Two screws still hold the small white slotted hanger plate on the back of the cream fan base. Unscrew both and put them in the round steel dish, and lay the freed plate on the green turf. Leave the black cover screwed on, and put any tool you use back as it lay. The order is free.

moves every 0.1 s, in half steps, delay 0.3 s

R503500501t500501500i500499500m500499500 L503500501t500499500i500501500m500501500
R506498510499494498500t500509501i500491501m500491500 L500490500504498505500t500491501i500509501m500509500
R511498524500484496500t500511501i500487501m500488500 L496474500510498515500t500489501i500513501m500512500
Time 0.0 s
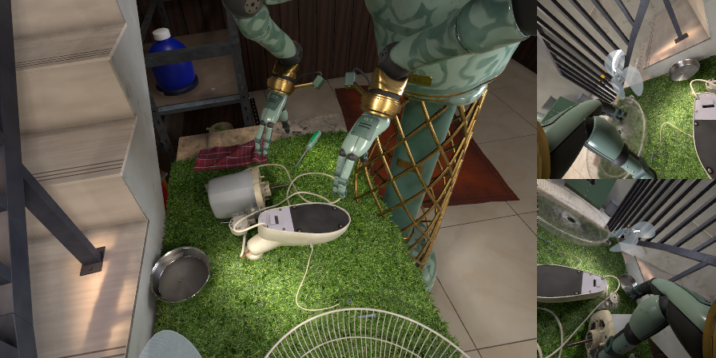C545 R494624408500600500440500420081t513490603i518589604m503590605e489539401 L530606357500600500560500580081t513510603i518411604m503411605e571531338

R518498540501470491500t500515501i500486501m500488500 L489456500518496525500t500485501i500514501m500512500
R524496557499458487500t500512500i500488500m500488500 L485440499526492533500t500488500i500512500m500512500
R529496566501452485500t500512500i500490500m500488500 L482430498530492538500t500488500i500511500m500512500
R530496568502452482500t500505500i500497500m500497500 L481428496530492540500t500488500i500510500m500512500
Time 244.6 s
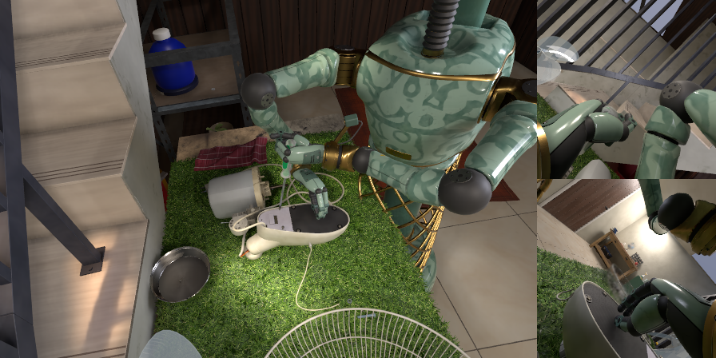C545 R518661378507586450541452423005t513532603i518550605m504550605e489586401 L497611396442493581581507558000t530443588i515469553m504469550e572600336

L516508498491540499500e504486494
L513506499493538498500e481454507
Rt499474502 L512504504493540498500
Rt499474502 L520506503489554500500
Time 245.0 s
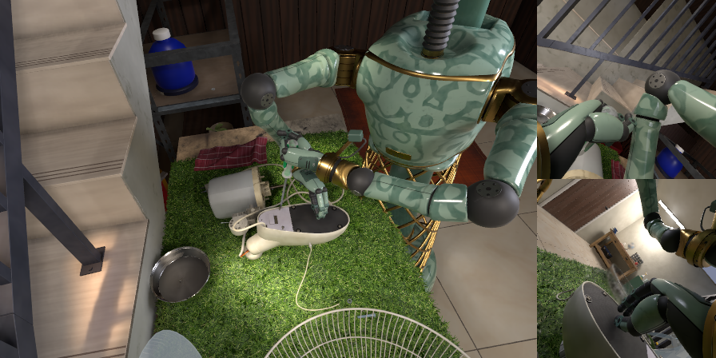C545 R518661378507586449541452423006t513532604i518550605m504550605e489586401 L502612396475500597596510525000t530443588i515469553m504469550e577600332

Rt499473502 L525506497487566501500
L523506493489562498500
Rt499474503 L516504496490548497500
L512502498494528500500
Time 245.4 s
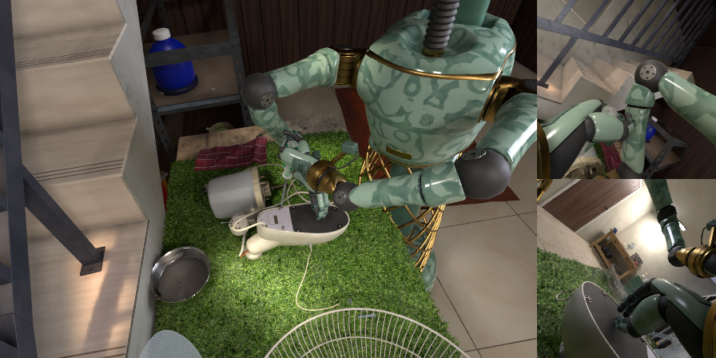C545 R518661378507586449541452423006t513531603i518550605m504550605e489586401 L507613396514507599598511485000t530443588i515469553m505469550e568588339

Rt499475503 L506500500498510501500
hold
Rt499476503
hold
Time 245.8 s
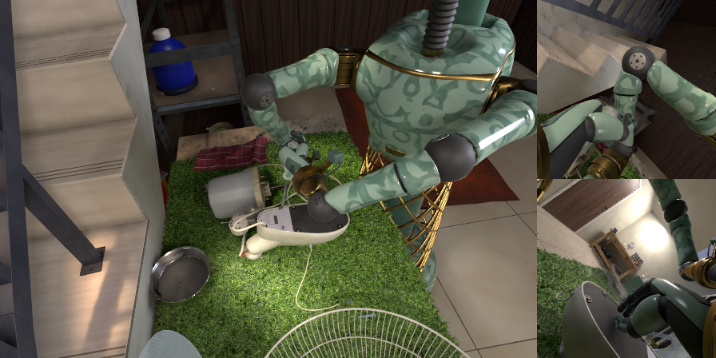C545 R518661378507586449541451423006t513531603i518550605m504550605e489586401 L510614395537512592592508462000t530443588i515469553m504469550e563589345

L500498500
Rt499477504
L502496499
Rt499478504 L503494501
L501494502
Rt499477503
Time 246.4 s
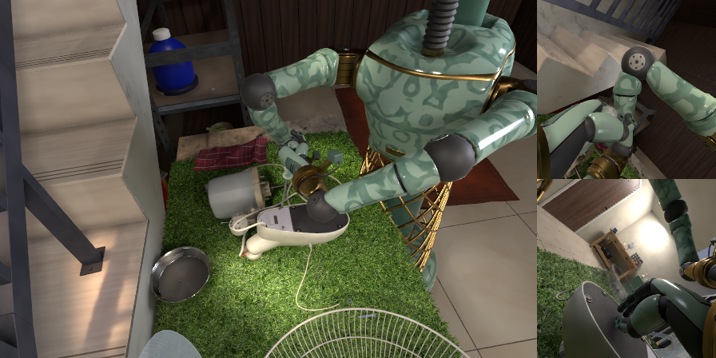C545 R518661378507586449541452423005t513532603i518550605m504550605e489586401 L510613395537511592592508462000t530443588i515469553m504469550e563589345

Rt499476503 L498500501
hold
Rt499475503
Rt498475503
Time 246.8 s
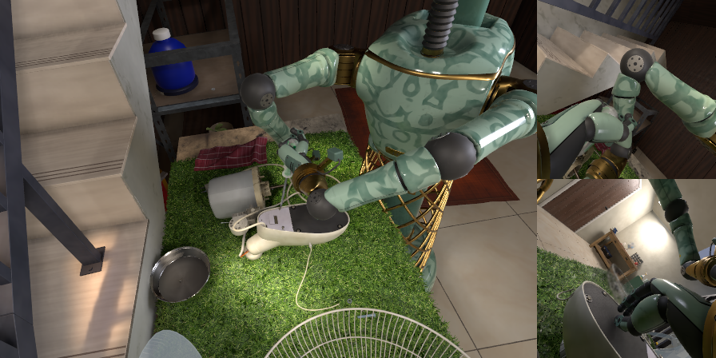C545 R518661379507586449541452423005t513532603i518550605m504550605e489586401 L510613395537512592592508462000t530443588i515469553m504469550e563588345

Rt498474503
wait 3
Rt498473502 L500502500
hold
L500502500
Rt498473503 L500504500
Rt498474503
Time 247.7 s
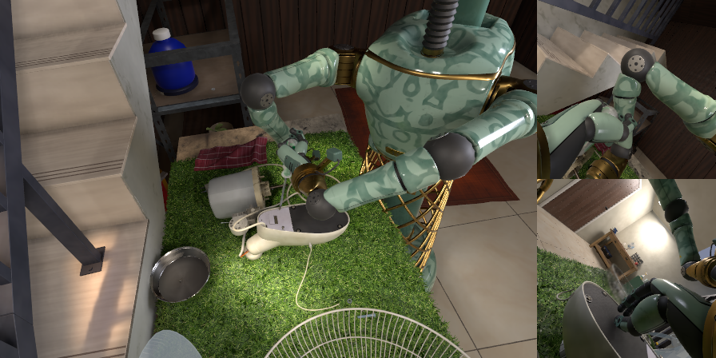C545 R518661378507586449541452423006t513532603i518550605m504550605e489586401 L510613395537511592592508462000t530443588i515469553m504469550e563589346

Rt498475503 L500506500
hold
Rt499476503
Rt499477503
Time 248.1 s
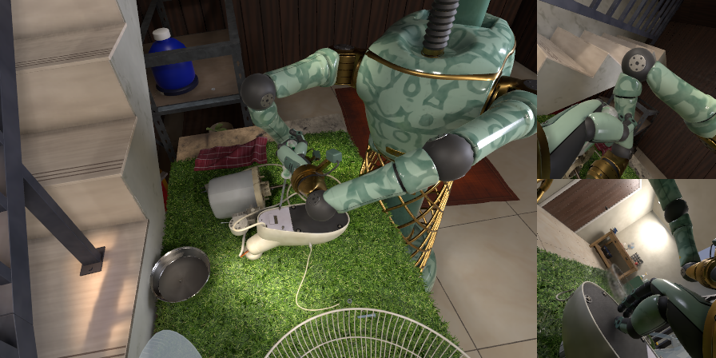C545 R518661378507586449541452423007t513531603i518550605m504550605e489586401 L510613395537512592592508462000t530443588i515469553m504469550e563589346

Rt499477504
Rt500478504
hold
Rt500478503 L501502502
L501498502
hold
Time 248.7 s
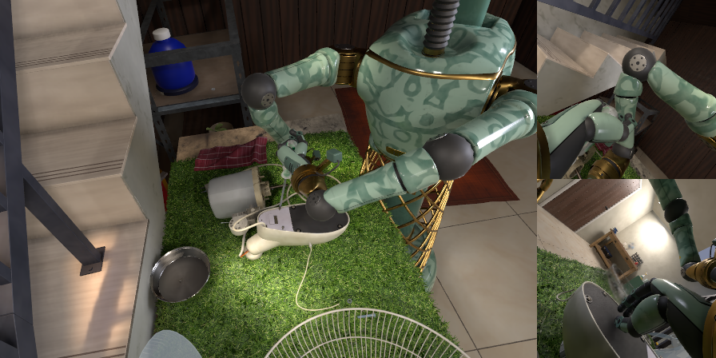C545 R518661379506586449542452423006t513532603i518550605m504550605e489586401 L510613395537512592592508462000t530443588i515469553m505469550e563589346

L503496501
hold
L503500501
L501502502
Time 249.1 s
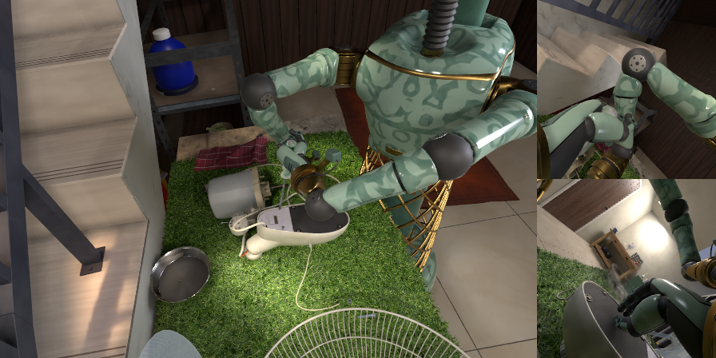C545 R518661379507586450541452423005t513532603i518550605m504550605e489586401 L509613395537512592592508462000t530443588i515469553m504469550e563589346

hold
L502504499
L502506499
hold
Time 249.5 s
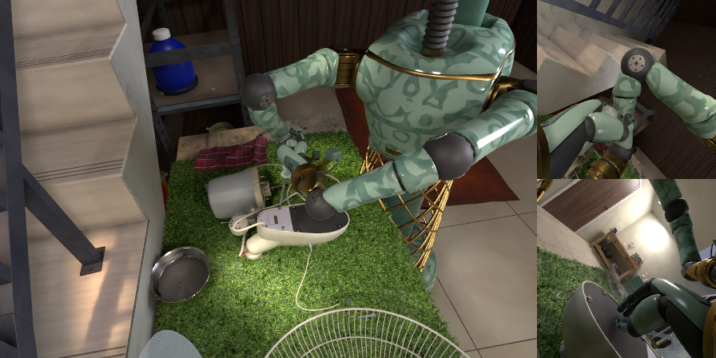C545 R518661378507586449541452423005t513532603i518550605m504550605e489586401 L509613395537512592592508462000t530443588i515469553m504469550e563589346

L500506500
hold
L500506500
hold
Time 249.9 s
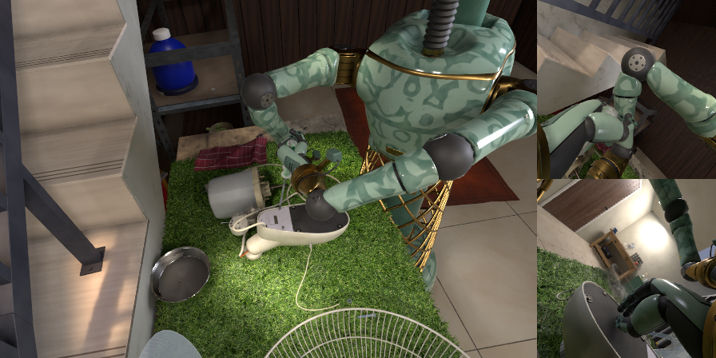C545 R518661379506586449542452423006t513532603i518550605m504550605e489586401 L509613395537512592592509462000t530443588i515469553m505469550e563589346

hold
Rt500479504 L501502502
L501500502
L500498500
L502498499
Rt499477503
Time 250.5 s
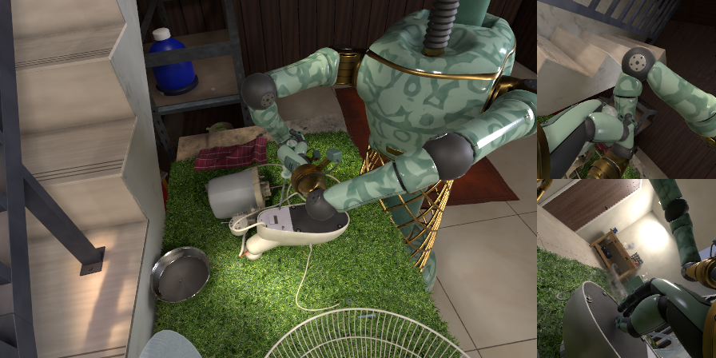C545 R518661379507586450541452423005t513532603i518550605m504550605e489586401 L510613395537512592592508462000t530443588i515469553m505469550e563589346

hold
Rt499476503
hold
hold
Rt498476503
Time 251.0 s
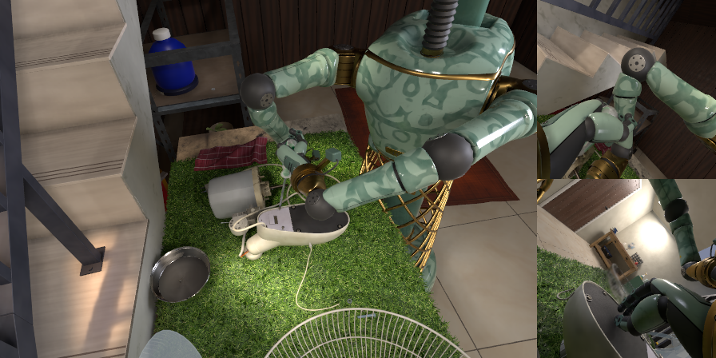C545 R518661379507586449541452423005t513532603i518550605m504550605e489586401 L510613395537512592592508462000t530443588i515469553m504469550e563589346

hold
L503500501
hold
hold
L502500499
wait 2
Rt498476503 L502502499
L502504499
L500504500
L500504500
L500506500
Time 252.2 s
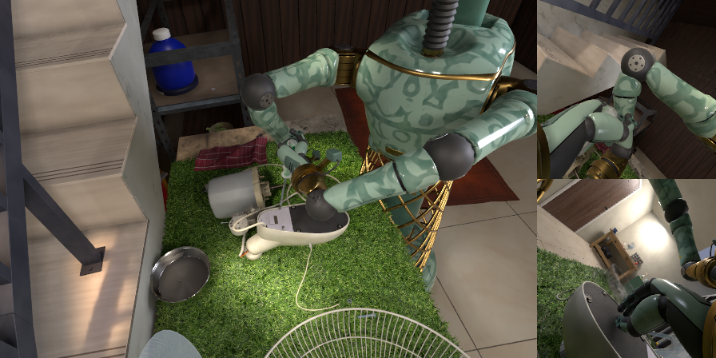C545 R518661379507586449541452423005t513532603i518550605m504550605e489586401 L510613395537511592592508462000t530443588i515469553m504469550e563589345

Rt499476503
hold
hold
L498504501
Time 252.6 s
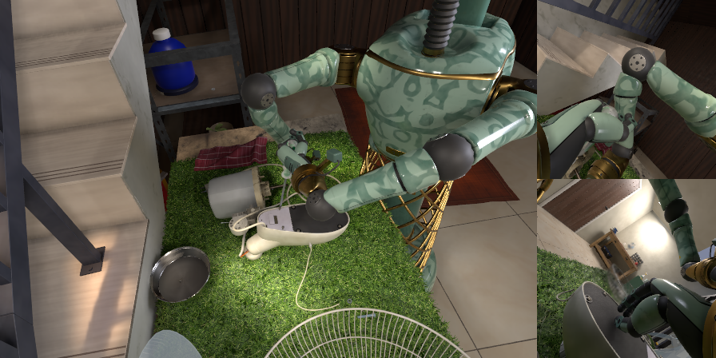C545 R518661379507586449541452423006t512531603i518550605m504550605e489586401 L510613395537512592592508462000t530443588i515469553m505469550e563589346

L496502501
L497502503
L499500503
hold
hold
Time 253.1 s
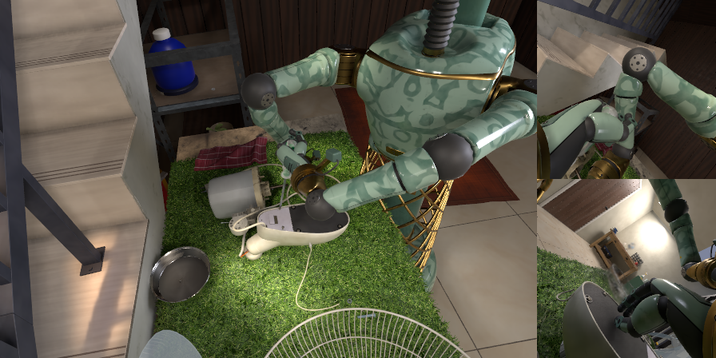C545 R518661378507586450541452423006t513532603i518550605m504550605e489586401 L509613395537512592592508462000t530443588i515469553m505469550e563589346

Rt499477503 L501502502
hold
hold
L498500501
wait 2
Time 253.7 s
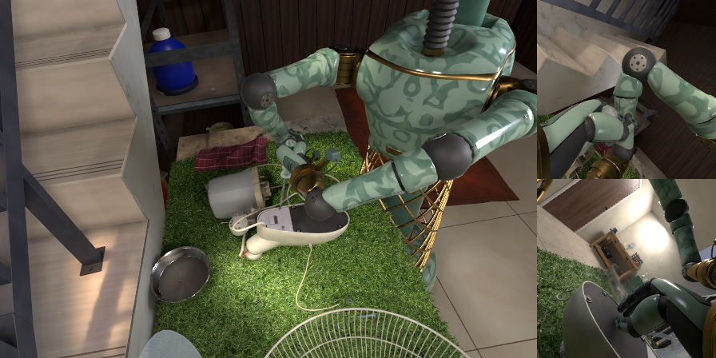C545 R518661378507586450541452423006t513532603i518550605m504550605e489586401 L509613395537512592592508462000t530443588i515469553m505469550e563589346

Rt500477504
hold
L500502500
hold
L503504501
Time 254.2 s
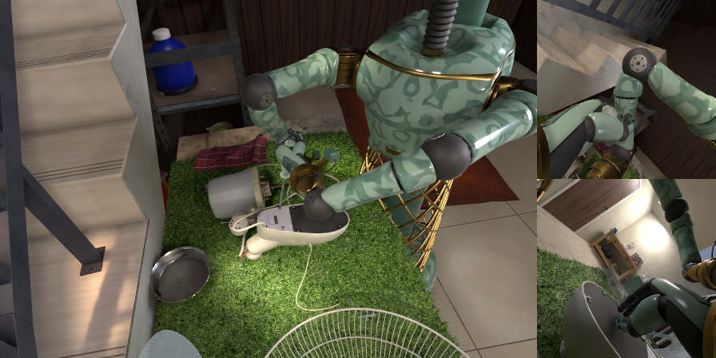C545 R518661379507586449541452423005t513532603i518550605m504550605e489586401 L509613395537512592592508462000t530443588i515469553m505469550e562590346

Rt499476503
hold
Rt499475503
hold
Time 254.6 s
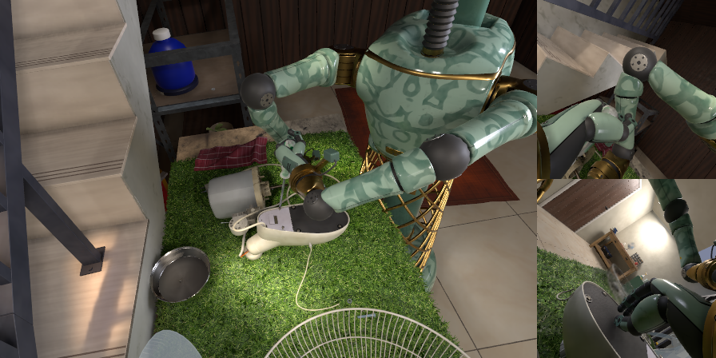C545 R518661379507586449541452423005t513532604i518550605m504550605e489586401 L509614396537512592592508462000t530443588i515469553m505469550e562590346

hold
Rt499474502 L504504499
L506508498
Rt499473502 L506510498
R498512501 L502512499502496499500
L493510505506474500500
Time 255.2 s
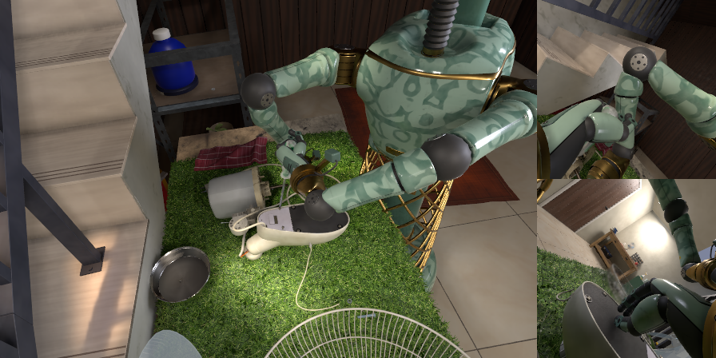C545 R518661378507586449541452423006t513531603i518550605m504550605e489586401 L509614395537512592592508462000t530443588i515469553m505469550e563590346

Rt500476503 L482508509510452498500
Rt500477503 L481506505512450498500
Rt500478503e501510497 L483506500512456498500e532520466
Rt500479503 L481506501511460496500e530536471
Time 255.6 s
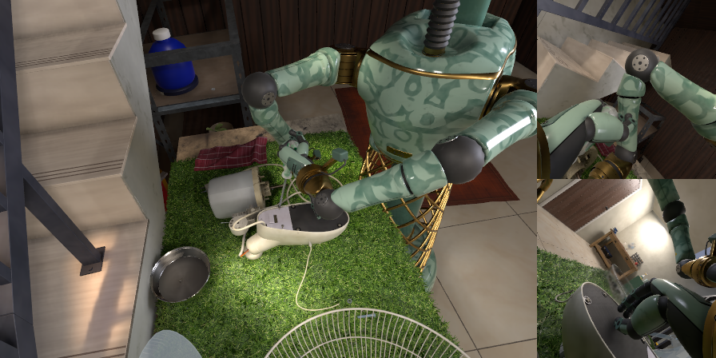C545 R519660379506586449542452423008t512529603i518550605m504550605e489586401 L508614397518510598597511480000t530443588i515469552m505469550e567588340

L482508503509460496500e531562475
Rt501480503 L482508503510458498500e540592481
Rt501480504 L485508499510462498500e539608496
Rt501481504 L490508497510472498500e526580505
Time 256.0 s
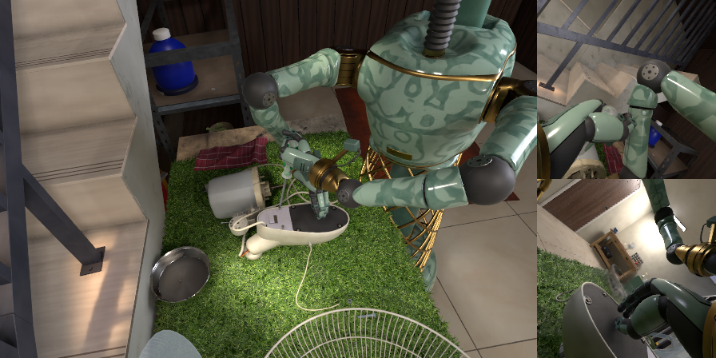C545 R519660379506586450542452423008t512530603i518550605m504550605e489586401 L503613397487503599599512513000t530443588i515469552m505469550e574595333

Rt501481504 L491506499510476498500e504524505
R496514500 L488508502507476497500e489490504
L485508501507474497500
R497514499 L488508496510474498500
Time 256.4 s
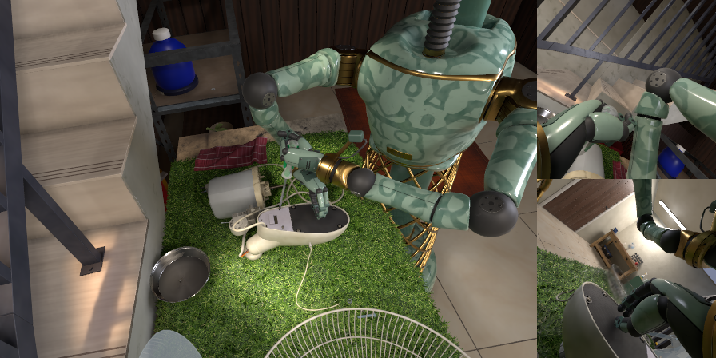C545 R519661379506586450542452423006t512531604i518550605m504550605e489586401 L500612397464498593593511536000t530443588i515469552m505469550e579608332

Rt501479503 L487508494510474498500
R497516499t501478503 L490510497508474499500
L492510497509474501500
Rt501477503 L486506491513462501500
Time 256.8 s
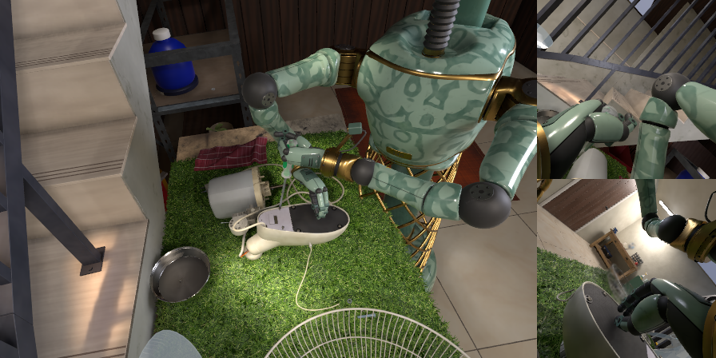C545 R519661379506586449542452423005t512532604i518550605m504550605e489586401 L498612396447496584584509553000t530443588i515469552m505469550e575605334

L471504481520428501500e460554564
Rt501476503 L470506477522408500500e450568598
R497514499 L477508474521416498500
Rt501475503 L488508481515440501500
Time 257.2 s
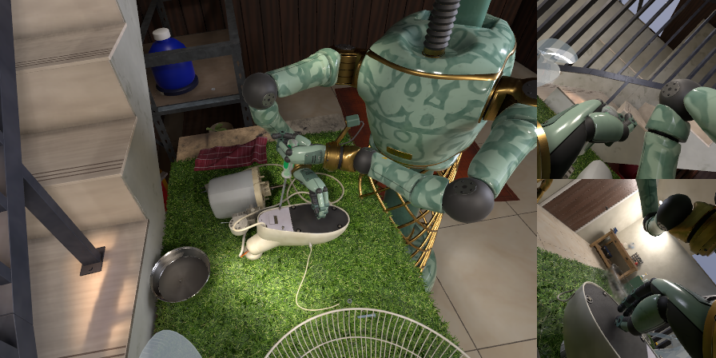C545 R519661379506586449542452423005t512532604i518550605m504550605e489586401 L494611393421489561561506579000t530443588i515469552m505469550e570610342

R497514497 L498506488510468503500
Rt502474502 L500504494505496502500
L503504501501520502500
L507504508496540501500
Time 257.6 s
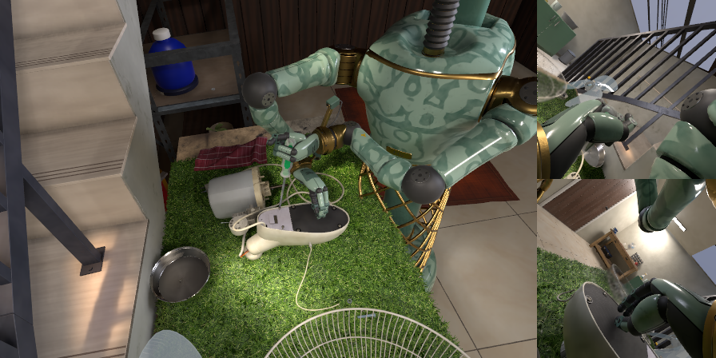C545 R519661379506586449542452423005t512532604i518550605m504550605e489586401 L491610389403486519520498598000t530443588i515469552m504469550e563616357

Rt501474503 L511506517491560499500
Rt500474503 L517506523487572501500e529436420
L521506520487576501500e527420432
L522506513489572500500
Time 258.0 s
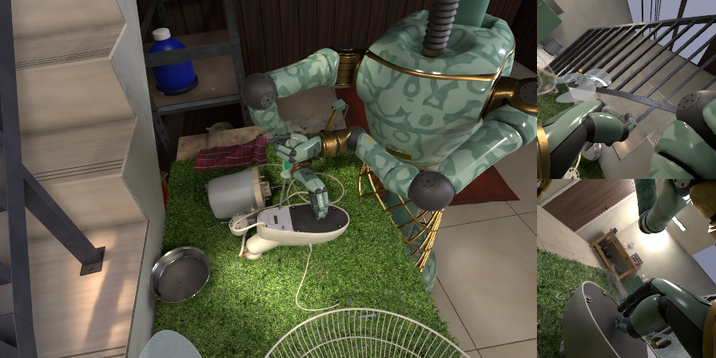C545 R518661378507586449541452423006t513531603i518550605m504550605e489586401 L492610391412488546547502588000t530443588i515469553m504469550e567613346

L522508513489564498500
Rt500475503 L523506510489558500500
L519504505491552499500
R498512501t500476504 L514506497493542498500e512498491
